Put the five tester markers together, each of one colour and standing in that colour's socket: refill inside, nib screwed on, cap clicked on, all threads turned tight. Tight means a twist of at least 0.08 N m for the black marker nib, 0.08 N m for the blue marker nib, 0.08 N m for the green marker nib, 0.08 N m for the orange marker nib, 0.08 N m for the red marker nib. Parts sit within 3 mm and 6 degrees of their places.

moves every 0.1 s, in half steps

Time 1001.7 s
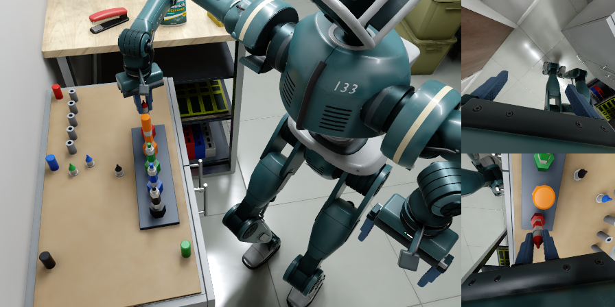C550 R445703458499600500410499457018e468644530 L576668332500600499429500570110e651618339

R501500498498616499500
R501500498498618499500
R500500500498618499500
R500500500498618499500
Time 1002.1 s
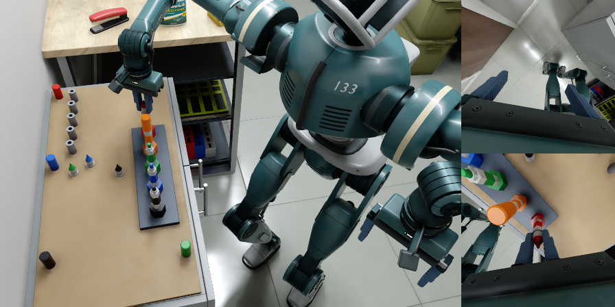C550 R445703458499600500410500543018e468644530 L576668332500600499429500570110e651618339

R500500500500618500500
R500500500500618500500
R500500500498620499500e499506502
R500500500498620499500
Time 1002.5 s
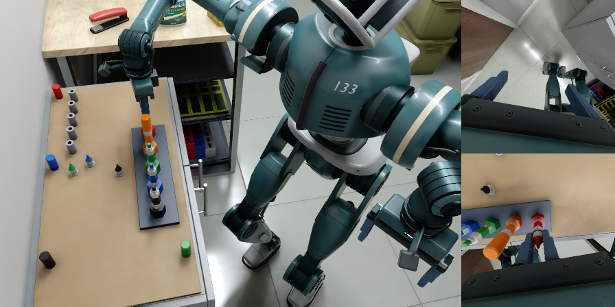C550 R445703458499600499477500597018e468644530 L576668332500600499429500570110e651618339

R500500500500618500500
R501500498500618500500
R501500498498620499500
R500500500498618499500
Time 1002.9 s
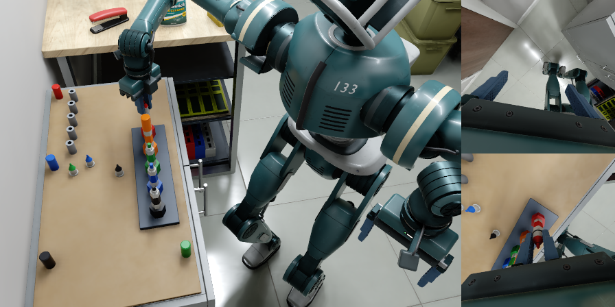C550 R445703458499600500562501578018e468644530 L576668332500600499429500570110e651618339

R500500500498618499500
R500500500500610500500
R500500500500568500500
R500500500500524500500
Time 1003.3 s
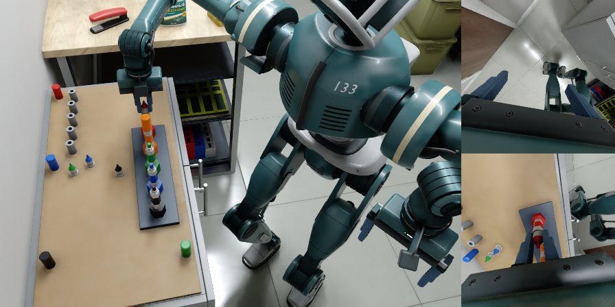C550 R445703458499600500599501516018e468644530 L576668332500600499429500570110e651618339

hold
hold
R500500500500452500510
R500500500500406500506
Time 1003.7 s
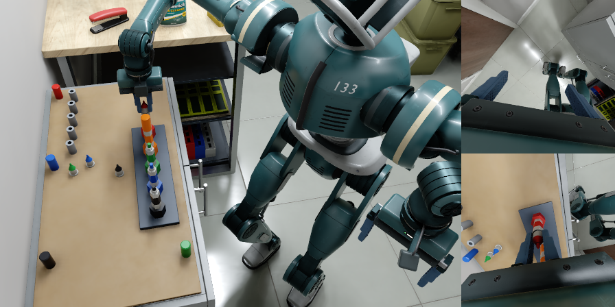C550 R445703458499600500596501529020e468643530 L576668332500600499429500570110e651618339

R500500500500392500500
R498500499500388500500
R498500499500386500500
R500500500500388500500
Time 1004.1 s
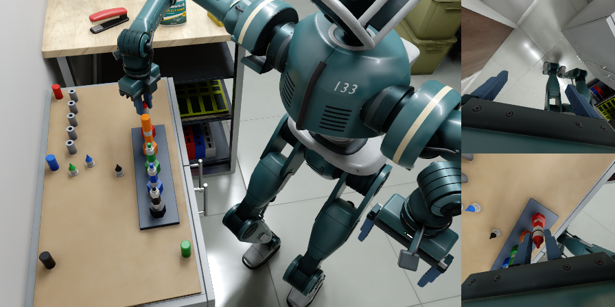C550 R445703457500600499543501590024e468643530 L576668332500600499429500570110e651618339

R502500501501388503500
R500500500501390503500
R500500500500388500500
R500500500500390500500
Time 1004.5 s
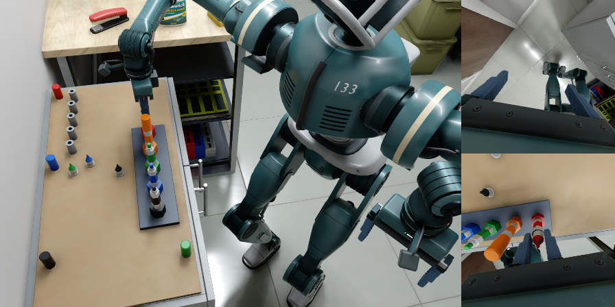C550 R445703457499600500461500592024e468643530 L576668332500600499429500570110e651618339

R500500500500388500500
R500500500500388500500
R500500500500388500500e497508501
R500500500499388502500
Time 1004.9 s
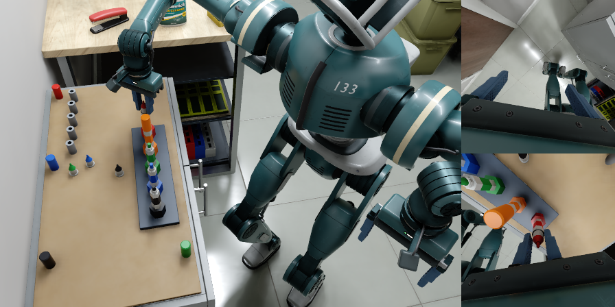C550 R445703458500600500405500531024e468643530 L576668332500600499429500570110e651618339

R500500500499388502500
R500500500502390501500
R500500500502390501500
R500500500500390500500
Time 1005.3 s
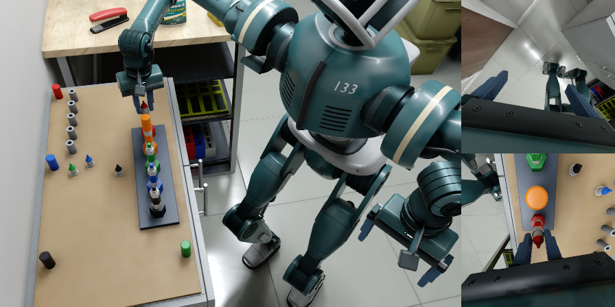C550 R445703457499600500414499450024e468643530 L576668332500600499429500570110e651618339

R500500500500388500500
R500500500502386501500
R500500500502388501500
R500500500500388500500
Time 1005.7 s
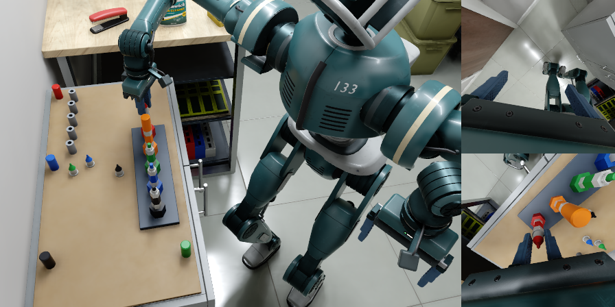C550 R445703457499600500481500402024e468643530 L576668332500600499429500570110e651618339

R500500500500388500500
R500500500500398500500
R500500500500436500500
R500500500500476500500
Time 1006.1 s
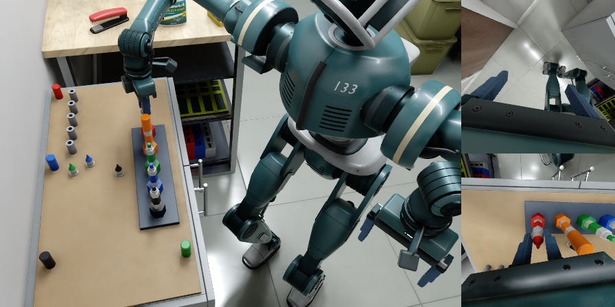C550 R445703458500600499548500412024e468643530 L576668332500600499429500570110e651618339

hold
hold
R500502500500518500490
R500502500500540500500
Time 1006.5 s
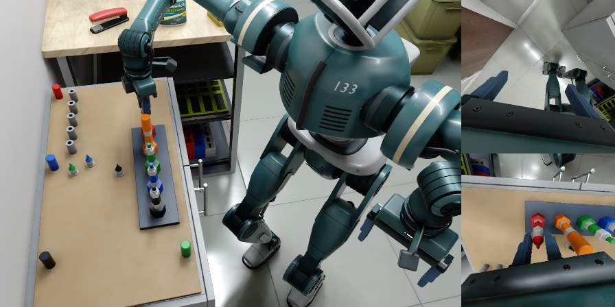C550 R445703457500600499545500411024e468643530 L576668332500600499429500570110e651618339

R500500500500572500500
R500500500500602500500e497508501
R500500500500616500500
R500500500498616499494
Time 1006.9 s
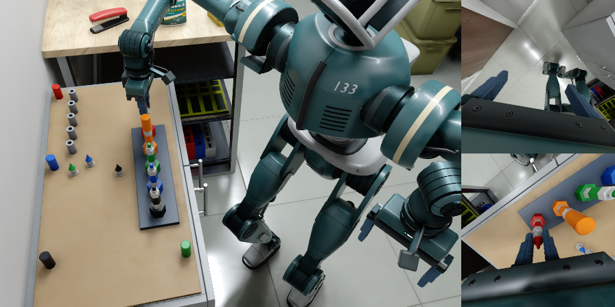C550 R445703457499600500478499402018e468644530 L576668332500600499429500570110e651618339

R500500500498618499500
R500500500500618500500
R500500500500618500500
R500500500498618499500
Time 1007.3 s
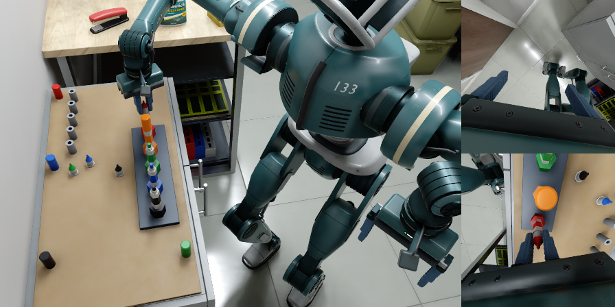C550 R445703457499600500410499456018e468643530 L576668332500600499429500570110e651618339

R500500500498620499500
R500500500498620499500
R500500500498620499500
R500500500500618500500
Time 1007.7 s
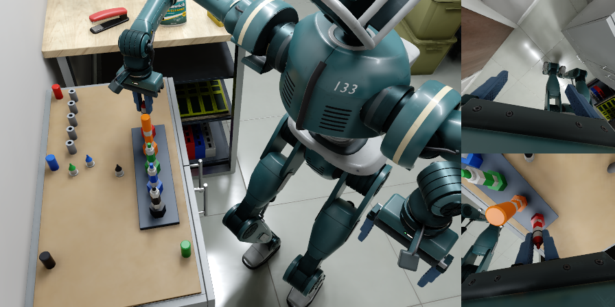C550 R445703458499600499410500543018e469643530 L576668332500600499429500570110e651618339

R500500500501618498500
R500500500498620499500e499506502
R500500500498618499500
R501498498498616499500
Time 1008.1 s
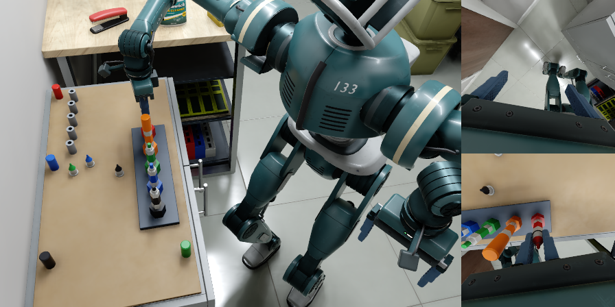C550 R445703458499600499478500597018e468643530 L576668332500600499429500570110e651618339

R501498498500618500500
R501500498500618500500
R500500500498618499500
R500500500498620499500
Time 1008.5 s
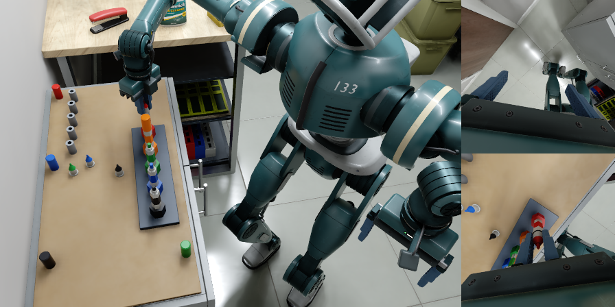C550 R445703458499600500562501578018e468643530 L576668332500600499429500570110e651618339

R500500500498620499500
R501500498500612500500
R501500498500568500500
R500500500500524500500
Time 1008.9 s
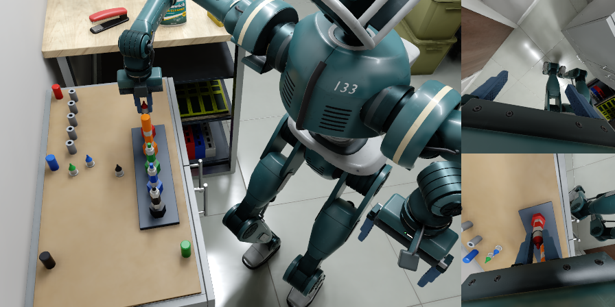C550 R445703458499600500599501516018e468643529 L576668332500600499429500570110e651618339

hold
hold
R500500500500452500510
R500500500500406500506
